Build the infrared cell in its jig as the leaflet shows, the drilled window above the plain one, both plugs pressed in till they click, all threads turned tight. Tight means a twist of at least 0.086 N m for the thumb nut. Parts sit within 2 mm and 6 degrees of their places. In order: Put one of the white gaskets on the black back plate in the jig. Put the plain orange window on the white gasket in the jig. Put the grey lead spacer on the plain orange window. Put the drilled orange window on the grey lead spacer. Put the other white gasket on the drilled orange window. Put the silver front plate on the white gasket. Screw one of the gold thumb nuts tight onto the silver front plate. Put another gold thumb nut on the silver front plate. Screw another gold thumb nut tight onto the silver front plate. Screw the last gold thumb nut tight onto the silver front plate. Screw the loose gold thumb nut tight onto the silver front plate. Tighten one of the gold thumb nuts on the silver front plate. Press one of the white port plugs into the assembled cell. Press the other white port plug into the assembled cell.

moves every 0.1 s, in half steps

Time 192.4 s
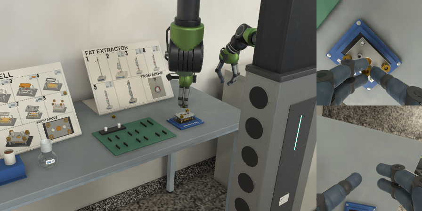C524 R581636631500600500581500441020t500481646i512518646m488518646e617567538 L534651595499600500527500596001t500510645i512490647m488492646e521569496

L574532497501510498500
L540528499501508498500
hold
hold
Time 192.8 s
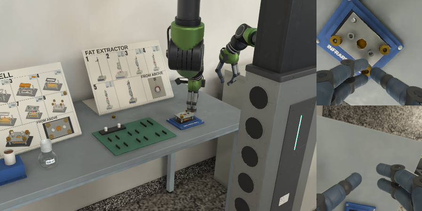C524 R581636631500600500581500441020t500481646i512518646m488518646e617567538 L541655595500600500531500595001t500510645i512490647m488492646e522569499

hold
hold
L504502498500500504500
L505506499499500506500
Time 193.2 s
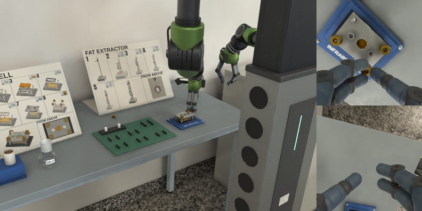C524 R581636631500600500581500441020t500481646i512518646m488518646e617567538 L541655595499600500531500595001t500510645i512490647m488492646e522569499

L505510499499500506500
L501510498
L501508498
L501508498499506502500
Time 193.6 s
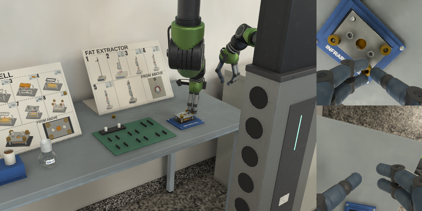C524 R581636631500600500581500441020t500481646i512518646m488518646e617567538 L542657595497600500531501595001t500510645i512490647m488492646e522569500

L500506496499530502500
L500504496500558500500t500493497i500508496
L502500497500580500500
L502500497501598498500
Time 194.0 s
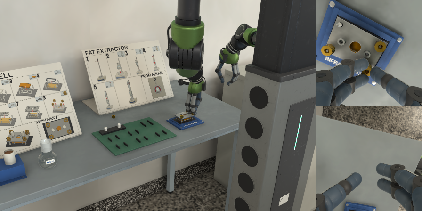C524 R581636631500600500581500441020t500481646i512518646m488518646e617567538 L542658595496600500555502583001t500510645i512490646m488493646e522569501

L501498494501614498500
L501498494501628498500
L500498496501638498500
L499498497501642498500i500508497m500502499
